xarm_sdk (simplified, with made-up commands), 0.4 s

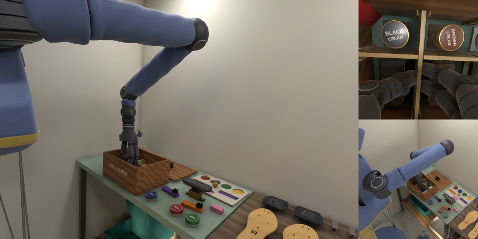R 585 -56 71, 0 -8 -100, -10 -99 8, 0, tips 0 -11 176, 15 11 177, -15 11 177. Base. Camera -38 -796 421, 81 57 -11, 58 -81 7
arm.set_servo_cartesian([585.4, -55.6, 71.2, 175.5, -0.2, -5.5])
arm.set_gripper_position(0)
arm.move_thumb(0.0, -11.1, 175.8)
arm.move_index(15.2, 11.4, 177.2)
arm.move_middle(-15.2, 11.2, 177.5)
base.move(0.0, 0.0, 0.0)

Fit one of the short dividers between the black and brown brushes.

arm.set_servo_cartesian([585.2, -55.8, 71.0, 175.5, -0.2, -5.5])
arm.set_gripper_position(31)
arm.move_thumb(0.0, -14.1, 176.0)
arm.move_index(15.2, 14.2, 177.4)
arm.move_middle(-15.2, 14.1, 177.7)
